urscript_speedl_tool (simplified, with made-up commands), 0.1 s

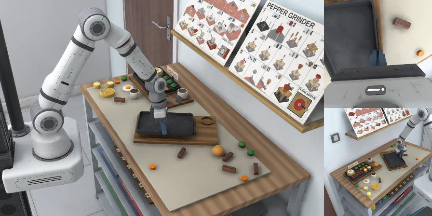R 15 1051 1399, 17 98 -12, -6 -11 -99, 5. Base. Camera 1968, 0 55 83, 100 0 0

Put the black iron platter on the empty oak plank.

speedl(in_tool([-0.003, -0.009, 0.039, 0.23, -0.03, -0.01]), a=5)
rq_move(255)
set_base([0.000, 0.000, 0.00])
